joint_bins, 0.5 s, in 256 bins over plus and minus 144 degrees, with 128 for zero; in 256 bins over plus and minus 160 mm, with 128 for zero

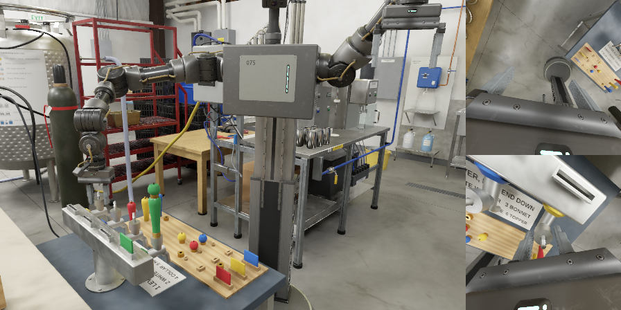R joints 79 57 -110 79 -60 -1 -84, 490 -508 194, 0 0 -100, 30 -96 0, 42. L joints -29 146 38 90 -84 47 126, 493 397 671, 0 0 -100, 0 -100 0, 110. Torso joints 919. Base. Camera 1350 267 655, -92 -30 -26, -31 95 1

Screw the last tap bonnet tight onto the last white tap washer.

130 128 125 128 129 129 106 0 128 128 128 128 128 128 128 255 128 128 128 128
